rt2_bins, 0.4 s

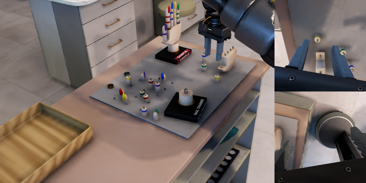R 400 -221 260, 0 0 -100, -68 -73 0, 110. L 464 112 135, 0 1 -100, 99 11 0, 42. Camera -331 851 708, 74 -38 -56, -51 -86 -8

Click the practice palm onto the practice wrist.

0 128 128 128 128 128 128 0 154 61 118 129 129 161 158
